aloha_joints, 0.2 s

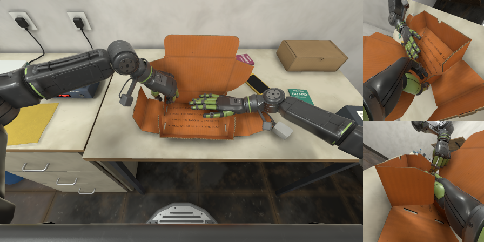R joints 52 51 -72 88 137 -46 -82, 460 -114 -2, 2 49 -87, 16 86 49, 29, tips 55 104 74, 26 143 97, 5 153 102, -17 142 101, -39 123 85. L joints 80 38 -84 101 83 -57 -37, 497 63 75, 34 11 -93, 5 99 13, 13, tips 15 -32 124, 24 -61 125, 6 -60 125, -10 -40 66, -21 -39 59. Torso joints 407. Base. Head 0 55. Camera 91 0 515, 57 0 -82, 0 -100 0
[1.399, 0.655, -1.469, 1.768, 1.448, -0.994, -0.652, 0.14, 0.015, -0.032, 0.124, 0.024, -0.061, 0.125, 0.006, -0.060, 0.125, -0.010, -0.040, 0.066, -0.021, -0.039, 0.059, 0.911, 0.887, -1.258, 1.534, 2.387, -0.796, -1.424, 0.31, 0.055, 0.104, 0.074, 0.026, 0.143, 0.097, 0.005, 0.153, 0.102, -0.017, 0.142, 0.101, -0.039, 0.123, 0.085, 0.407, 0.000, 0.000, 0.000, 0.001, 0.960]

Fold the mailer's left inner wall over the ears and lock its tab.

[1.368, 0.656, -1.479, 1.758, 1.426, -0.969, -0.665, 0.09, 0.015, -0.037, 0.123, 0.024, -0.058, 0.125, 0.006, -0.057, 0.125, -0.010, -0.040, 0.065, -0.021, -0.039, 0.058, 0.896, 0.862, -1.269, 1.486, 2.405, -0.830, -1.420, 0.31, 0.056, 0.104, 0.074, 0.026, 0.143, 0.097, 0.005, 0.153, 0.102, -0.018, 0.145, 0.097, -0.040, 0.122, 0.087, 0.407, 0.000, 0.000, 0.000, -0.001, 0.958]
